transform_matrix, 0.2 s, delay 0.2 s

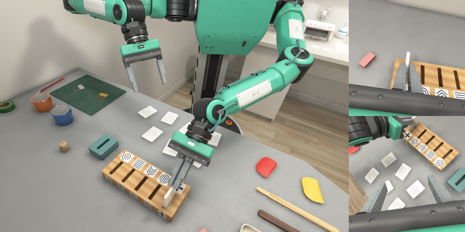R 539 -341 231, 49 28 -83, 37 -93 -9, 80. L 788 -266 93, 66 -44 -61, -56 -83 0, 6. Camera 1078 -298 566, -76 5 -65, 3 100 5
right matrix: 0.791 0.366 0.489 0.539 0.257 -0.926 0.278 -0.341 0.555 -0.095 -0.826 0.231; gripper: 0.080
left matrix: 0.507 -0.556 0.659 0.788 -0.336 -0.831 -0.443 -0.266 0.794 0.003 -0.608 0.093; gripper: 0.006

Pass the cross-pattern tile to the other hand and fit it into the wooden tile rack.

right matrix: 0.791 0.367 0.489 0.539 0.257 -0.926 0.278 -0.341 0.555 -0.095 -0.827 0.231
left matrix: 0.507 -0.556 0.659 0.788 -0.336 -0.831 -0.443 -0.266 0.794 0.004 -0.608 0.083; gripper: 0.000
